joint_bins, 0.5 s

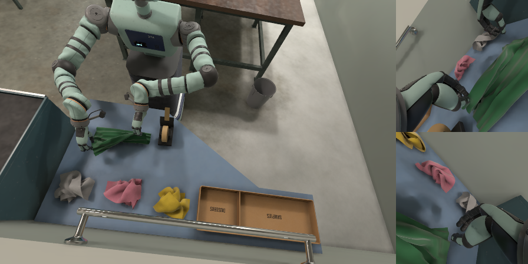R joints 82 37 -41 76 70 -97 73, 711 -129 76, -2 0 -100, 100 1 -2, 16, tips 13 25 104, 18 54 105, 3 53 105. L joints 107 49 -86 106 72 -90 117, 617 65 83, 16 4 -99, -99 0 -16, 0, tips 14 -37 103, 18 -48 105, 3 -43 104. Torso joints 119. Base. Camera 961 297 875, -44 5 -90, -12 99 11

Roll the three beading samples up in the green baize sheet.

141 114 127 94 135 129 115 96 128 123 128 128 132 128 128 132 128 119 125 121 147 118 113 156 0 128 128 128 128 128 128 128 128 128 128 128 128 128
